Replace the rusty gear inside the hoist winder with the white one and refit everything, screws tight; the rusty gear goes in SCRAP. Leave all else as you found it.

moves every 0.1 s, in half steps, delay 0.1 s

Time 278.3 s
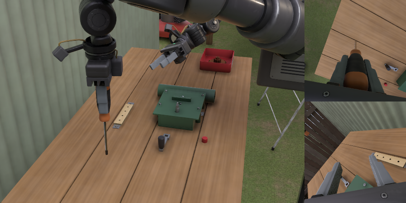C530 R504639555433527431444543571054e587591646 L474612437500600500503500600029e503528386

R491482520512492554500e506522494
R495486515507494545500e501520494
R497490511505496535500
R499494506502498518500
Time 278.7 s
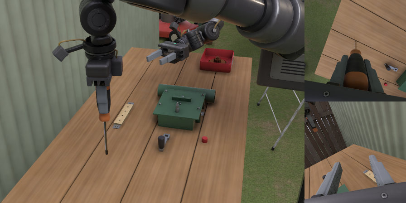C530 R502635559431507428428509569054e589595645 L474612437500600500503500600029e503528386

hold
hold
hold
B498500495
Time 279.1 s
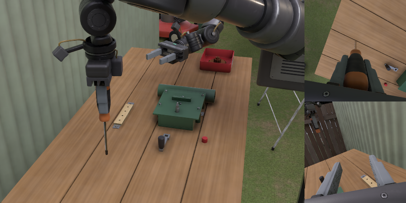C530 R502634560432500427427500568054e589597645 L474612437500600500503500600029e503528386

B493500482
R504500502 L501498502 B485500463
L505496504 B479501447
B476501439
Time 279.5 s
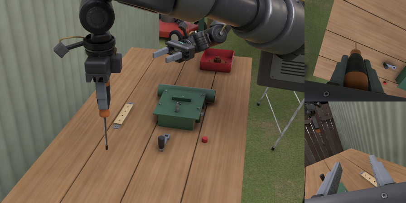C530 R510634566427500432432501573054e600597644 L473612446501600501510499599029e501528390

R507498502 L505496504 B476501441
B479501450
R494500497 B485501464
L496502496 B494500484
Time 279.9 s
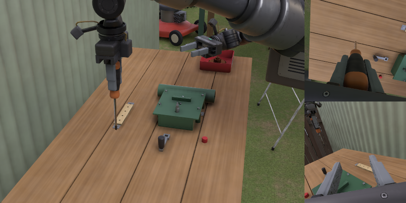C530 R535634579417500445445500583054e635596640 L478611466500600500526500596029e494528407

R493502499 L496502496
R493502499500500500500
hold
hold
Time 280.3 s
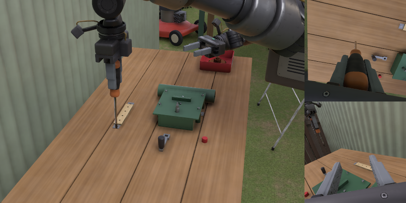C530 R535634579416500446446500584054e641597639 L477612467501600500528500596029e493528410

hold
hold
hold
hold
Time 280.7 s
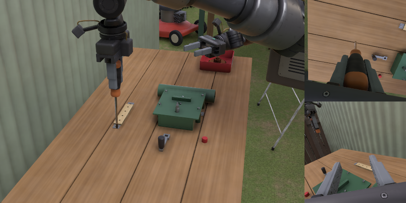C530 R536634579416500446446500584054e640597639 L478612467500600500528500596029e494528410

L514502520500488500500
L535502542500476500500
L553504566500464500500
L562508580501456499500
